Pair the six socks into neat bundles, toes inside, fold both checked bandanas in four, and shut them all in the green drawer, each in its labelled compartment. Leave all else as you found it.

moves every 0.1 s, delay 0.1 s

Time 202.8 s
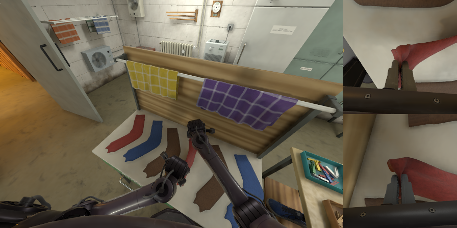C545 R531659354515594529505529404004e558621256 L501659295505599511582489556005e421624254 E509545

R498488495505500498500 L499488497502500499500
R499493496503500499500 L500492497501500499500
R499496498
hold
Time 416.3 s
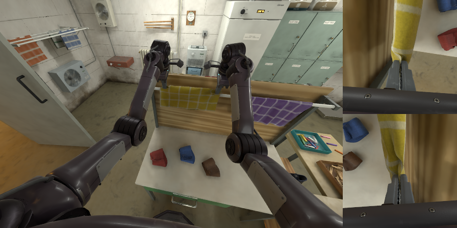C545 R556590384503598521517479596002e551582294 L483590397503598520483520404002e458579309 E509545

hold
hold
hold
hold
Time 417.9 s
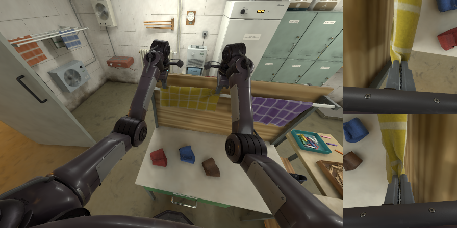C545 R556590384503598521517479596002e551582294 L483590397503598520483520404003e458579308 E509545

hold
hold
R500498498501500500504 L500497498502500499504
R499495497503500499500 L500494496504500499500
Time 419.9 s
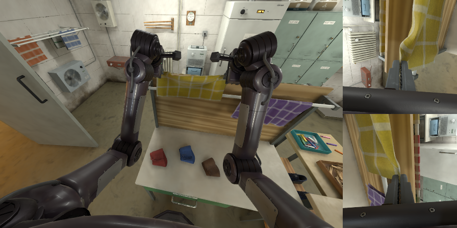C545 R554559371512568572512427567002e551598285 L481559383512568573488574433002e452598300 E509545

R497488483508500499500 L497488483508500499500
R497492482507500499500 L497492482507500499500
R497496482506500499500 L497496483506500499500
R498499484505500499500 L497499484505500499500
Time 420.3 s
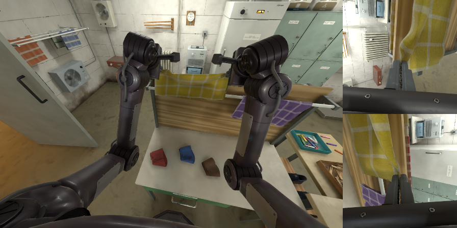C545 R552554364512558580510419557002e552602282 L480554376513558581490582443002e449602297 E509545

R498501488503500500500 L498500488
R499501492502500500500 L499501492502500500500
R499500496 L500501496
hold
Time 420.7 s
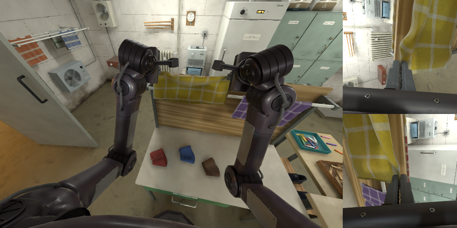C545 R552554359513554583510416553002e553606278 L479554372514553583490585448002e446605294 E509545

hold
hold
hold
R500499498
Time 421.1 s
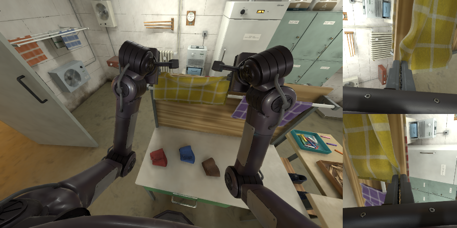C545 R552554359513554583510416553002e553606278 L479554371514553584490585448002e446605294 E509545

hold
hold
hold
hold
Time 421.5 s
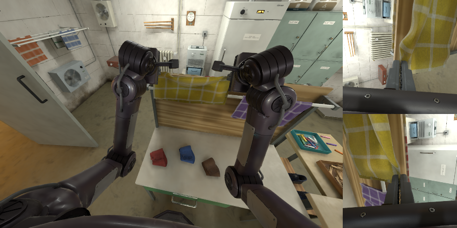C545 R552554359513553584510415553002e553606278 L479554371514553584490585448002e446605294 E509545

hold
hold
hold
hold
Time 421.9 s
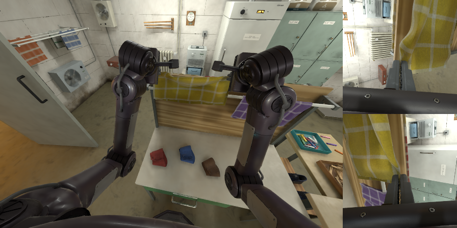C545 R552554359513554583510416553002e553606278 L479554371514553584490585448002e446605294 E509545

hold
hold
hold
Re496499501
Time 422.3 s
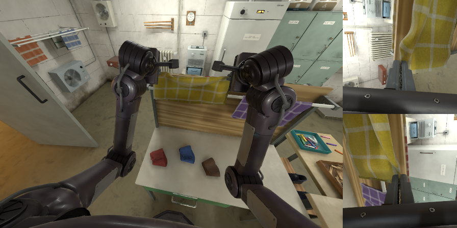C545 R552554359513553584510416553002e553606278 L479554371514553584490585448002e446605294 E509545

Re489498502
Re486497503
Re486496504
R500502498 L499502498
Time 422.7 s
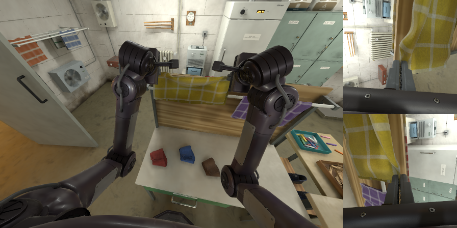C545 R552554359513553584510415553002e549606278 L479554371514553584490585448002e446606294 E509545

R499506497500501500500 L499505498
R499512495499501501500e501507492 L498512498500501501500
R498518493499501502500e500511488 L497519498499501502500
R497524491499501503500 L496525498498501503500
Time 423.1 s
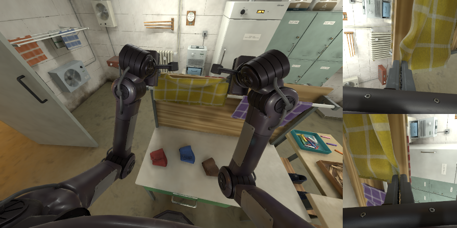C545 R551557358513554583511416553002e547607277 L479557371514553583489585448002e445608292 E509545

R496529491498502503500 L496528498498501503500
R496531491498502503500 L496530498498502503500
R496531490498502503500 L495531499498502504500
R494530488498502504500 L495531498498502504500
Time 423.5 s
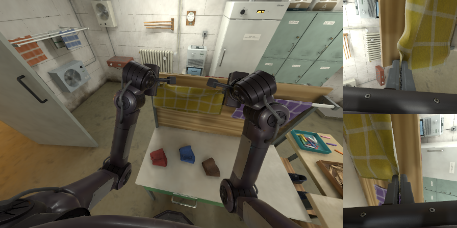C545 R550569355513557581516418555002e549614268 L477569371513556582485582445002e442614285 E509545

R493530487497502505500 L495530498498503505500
R491529486497503505500 L495529498497503505500
R490528485497503506500 L494528498497503506500
R491529485496503506500 L495528498497503506500
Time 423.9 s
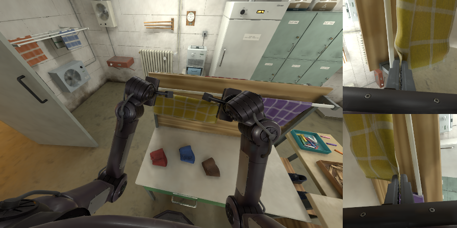C545 R547581351512560579522421557002e553621257 L475581371512560579477580444002e439619277 E509545

R490529485496503506500 L495528497497503506500
R490528485497503505500 L495529497496503506500
R490528484497503506500 L494528497496503506500
R490527483496504506500 L495527497497503506500
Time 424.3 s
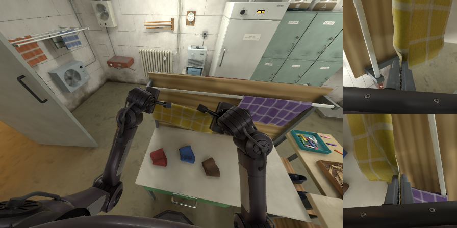C545 R543596344511566575533427560002e558624247 L473596370510565575467573440002e436621271 E509545

R488526483496504507500 L495527497497504506500
R487526483496504507500 L494526497496504507500
R486525482495504507500 L494524497496504508500
R485524481495504508500 L494523497496504508500
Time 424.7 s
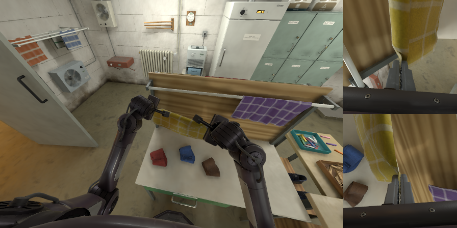C545 R538608337508571570543434561002e563625238 L470608370508570571457566439002e432623267 E509545

R484523480495504508500 L495523496495504508500
R484522479495505508500 L495522496495504508500
R484523480495505508500 L494522496495504508500
R483523480495504508500 L494523496495505509500
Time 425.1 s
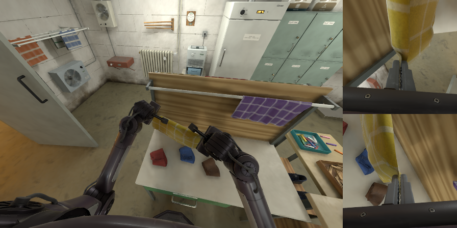C545 R531618329504577564555445563002e566626231 L468618369503576565445556437002e429623265 E509545

R483522480495504508500 L495523496496505509500
R482521479495505509500 L495520496496505509500
R481519478495505509500 L495518495495505509500
R480516478494506510500 L495515494494505509500
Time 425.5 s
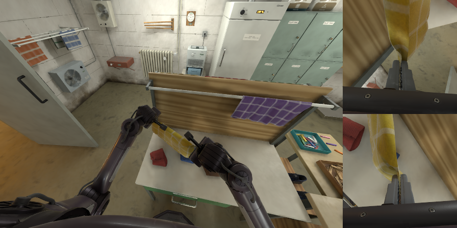C545 R523629320498582558566457562002e570625224 L466629368497580560434543439002e425622265 E509545

R478513477494506510500 L495513493494505510500
R476511477494506510500 L496511493494506511500
R476511476494506511500 L496510493494506511500
R476510476493506511500 L496509493494506511500
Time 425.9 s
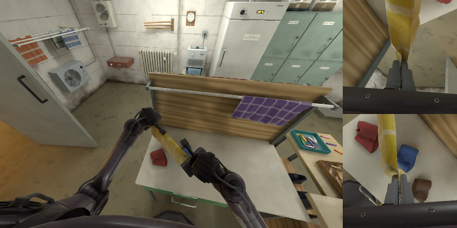C545 R514635311491586551576473559002e570625220 L464635365489584553424527441002e424622267 E509545

R476509476493506511500 L496509493494506511500
R477508478494505510500 L496508493495505510500
R481508481495505508500 L496507494495504508500
R486506486496504506500 L498506496496504506500
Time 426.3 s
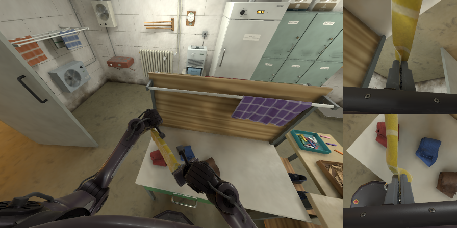C545 R504639301481588543584492553002e568625215 L462639363480586546416509447002e424621269 E509545

R490504490498502505500 L499503497498502504500
R495502494499501503500 L499501498499501503500
R498500497 L500500498
R500499498
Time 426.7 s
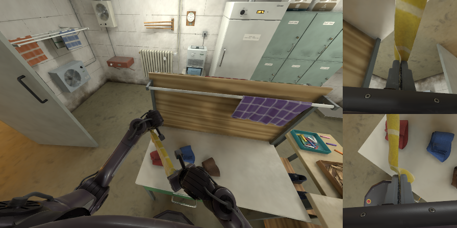C545 R499641297477589540587500550002e569624213 L461641362475587543414500450002e424620270 E509545

hold
hold
hold
hold
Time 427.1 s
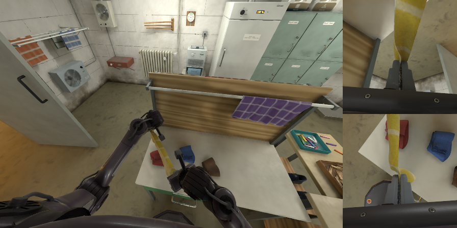C545 R499641297477589540587500550002e569624213 L461641361475587543414500450002e424620270 E509545

L501499500
hold
hold
hold
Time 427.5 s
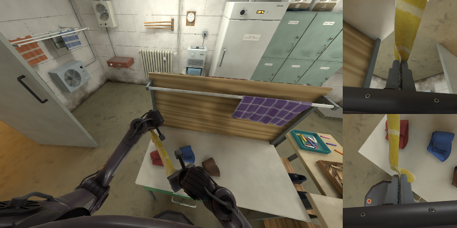C545 R499641297477589540587500550002e569624213 L461641362475587543414500450002e424620270 E509545

hold
hold
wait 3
B501499497
B503497487
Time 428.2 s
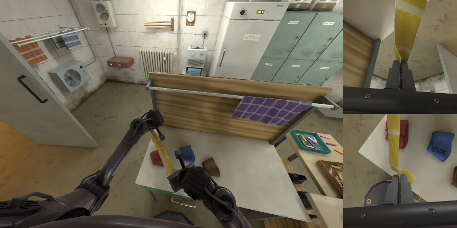C545 R499641297477589540587500550002e569624213 L461641362475587543414500450002e424620270 E509545

B506493475
R502500500 B510490463
B513486452
B514484442
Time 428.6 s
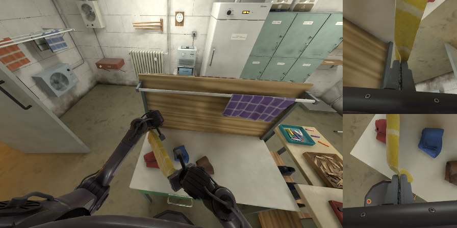C544 R500641297477589540587500550002e569624214 L462641362475587543414501450002e423620269 E509545

B516481435
B517480429
B518479426
R501499498 L500499498 B518479424
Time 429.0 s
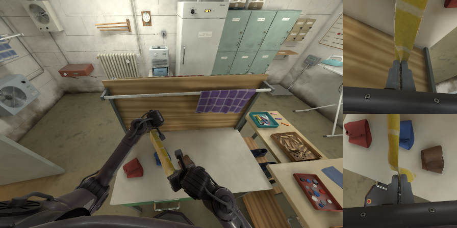C545 R499641297477589540587500550002e568624214 L462641362475587543414500450002e422620267 E509545

B518479425
B517480428
B516481433
B515483439
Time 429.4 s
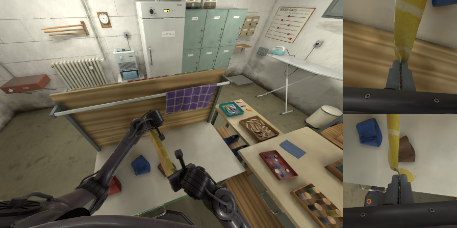C545 R499641297477589540587500550002e569624212 L461641361475587543414500450002e424620270 E509545

B513486448
B510489459
B507492471
B504495483
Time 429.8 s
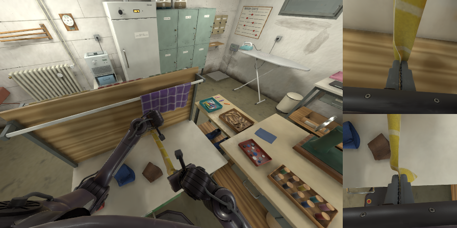C545 R499641296477588540587500550002e568624213 L461641361475587543414500450002e422620269 E509545

hold
hold
hold
hold
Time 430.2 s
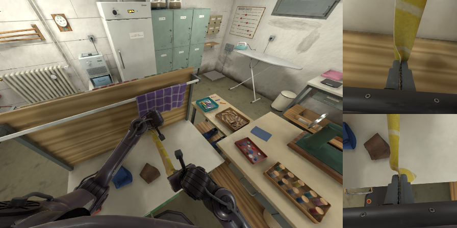C545 R499641297477588540587500550002e569624213 L461641362475587543414500450002e424620270 E509545

hold
hold
hold
hold
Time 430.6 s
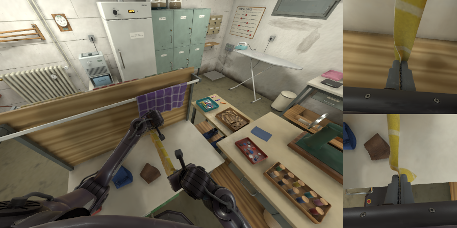C545 R499641297477589540587500550002e569624213 L461641362475587543414500450002e424620270 E509545

hold
hold
hold
R500501499 L500501499
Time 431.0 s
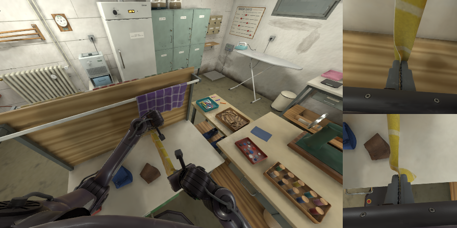C545 R499641297477589540587500550002e569624213 L461641362475587543414500450002e424620270 E509545

R500506499e497507499 L500506499e501506501
R500514499e497516499 L500513499e501515501
R500521498e499521499 L500520499e500520501
R500526498e503521501 L500525499e498520501
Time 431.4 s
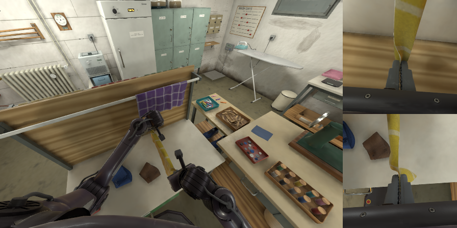C545 R499642297477589540587500550002e569623213 L461642362475587543414500450002e424619270 E509545

R500525499e502520500 L501524499e498520501
R501520499e498521499 L501520499e500520501
R501519498e496521499 L500519499e501520501
R500519498e497521499 L500519499e501520501
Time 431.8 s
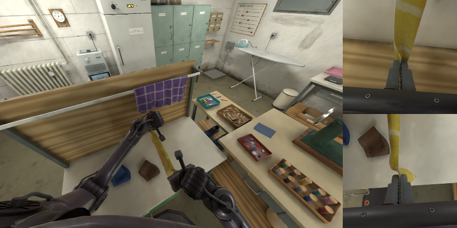C545 R499643297477589540587500550002e570623213 L461643362475587543414500450002e423619270 E509545

R500519499e497521500 L500519499e500520501
R500519499e497521499 L500518499e501520501
R500515499e494521499 L500515499e502520501
R500508499e493516499 L500508499e503515502
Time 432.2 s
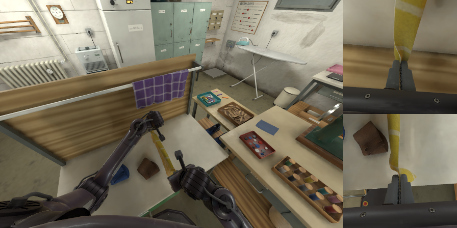C545 R499643297477589540587500550002e570623213 L461643362475587543414500450002e423619270 E509545

hold
hold
hold
hold
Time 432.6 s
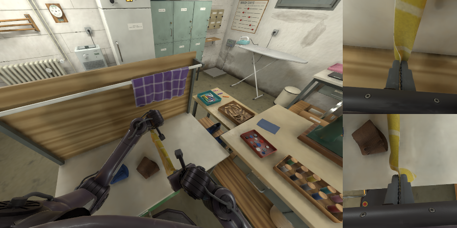C545 R499641297477589540587500550002e569624213 L461641362475587543414500450002e424620270 E509545

hold
hold
L500499499
hold
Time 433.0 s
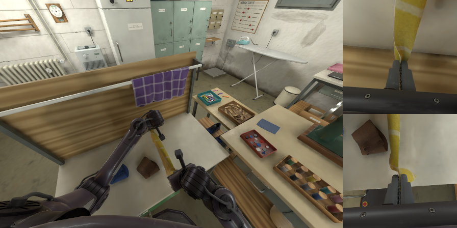C545 R499641297477589540587500550002e569624213 L461641362475587543414500450002e424620270 E509545

hold
R500502499499500499500 L500502499
R500505499498500499500 L500506499499500500500
R501510500497500498500 L500510500
R503514501496500497500 L502513501499500499500
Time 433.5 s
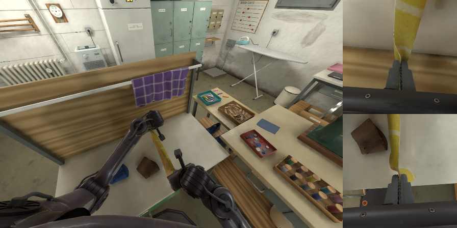C545 R499642297478589539587500550002e567624213 L461642362475587543414500450002e424620270 E509545

R506515502496500498500 L504516503498500499500
R508517503496499498500 L507517504
R510517505 L511516505500500499500
R513515506 L513515506
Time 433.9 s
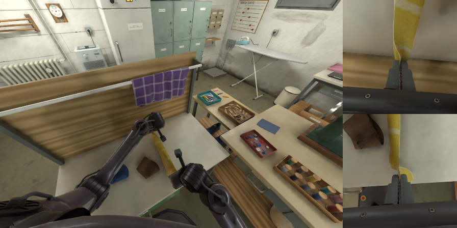C545 R501649298481592533586500551002e562625211 L463649363476588541414499450002e424620272 E509545

R514515506 L514515507
R515515507 L514515506500500500500
R515515507 L514514507
R514514507 L515514507
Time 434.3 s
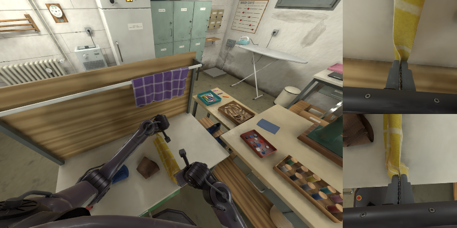C545 R507656302481593532586500551002e560624207 L469657367476588540414500449002e425617277 E509545

R514514507 L515514507
R515514508 L515513507
R516513508 L515512508
R516513508 L515513508
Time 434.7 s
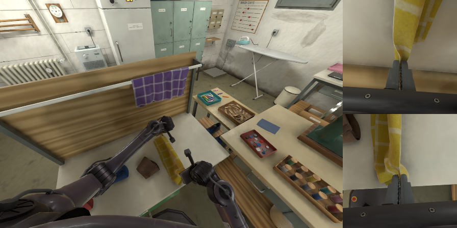C545 R513663306481593533586500551002e557624205 L475663370476588540414500449002e428615282 E509545

R515513507 L515513507
R515513507 L515513507
R515513508 L515512508
R515513508 L516512508
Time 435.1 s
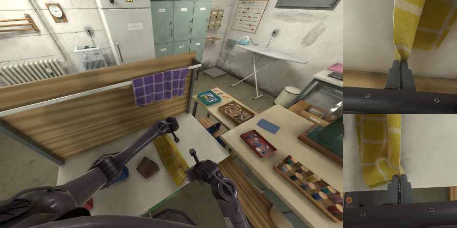C545 R520669309481593533586500551002e552624205 L482669374476588540414500449002e433612287 E509545

R516512508 L516512508
R516511508 L515511508
R516511508 L516511508
R516512508 L516512508
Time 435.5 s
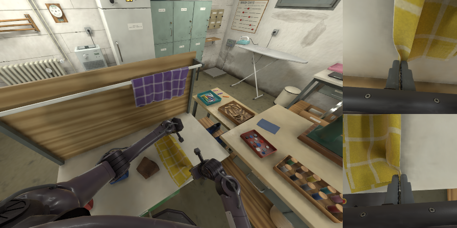C545 R527675313481593533586500551002e549625207 L489675378476588540414500449002e441608292 E509545

R516512509 L516511508
R516511509 L516510508
R515509507 L515509507
R512507506 L512507506
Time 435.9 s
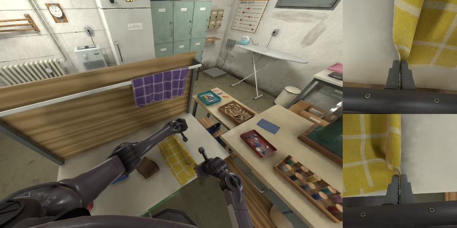C545 R534680318481593533586500551002e549626211 L496680382476588540414500449002e452603296 E509545

R508505504 L508504503
R505503502 L504503501
hold
R500500500 L499500499
